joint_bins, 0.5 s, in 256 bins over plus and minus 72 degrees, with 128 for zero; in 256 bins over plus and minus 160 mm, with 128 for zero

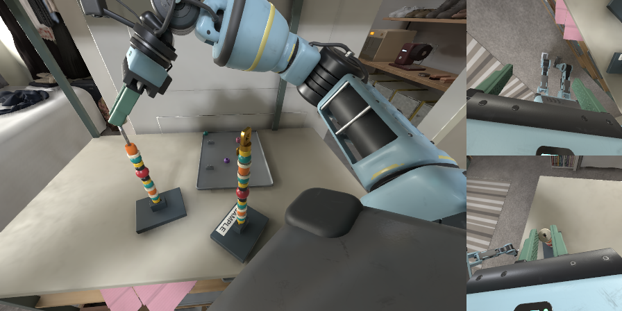R joints 134 43 -78 96 -63 69 -18, 539 -94 315, 18 66 -73, 96 -26 0, 23. L joints 155 47 -85 127 129 -99 84, 318 181 287, 0 0 -100, 0 -100 0, 110. Torso joints 387. Base. Head -43 40. Camera 184 -57 459, 56 -52 -65, -68 -73 0

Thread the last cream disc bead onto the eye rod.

124 129 127 132 125 124 128 41 128 128 128 128 128 128 128 255 128 128 128 128 128 128
